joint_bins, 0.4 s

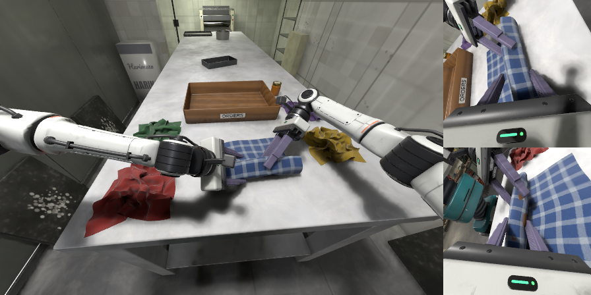R joints 76 28 -77 47 127 -109 -54, 467 -147 43, -57 58 -58, 74 6 -67, 49. L joints 94 30 -108 122 45 -43 18, 447 -61 38, 42 -59 -69, -88 -5 -48, 71. Torso joints 400. Base. Head 0 45. Camera 152 0 431, 71 0 -71, 0 -100 0

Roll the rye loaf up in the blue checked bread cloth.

128 128 128 128 128 128 128 86 126 128 128 131 123 125 131 122 128 128 128 128 128 128
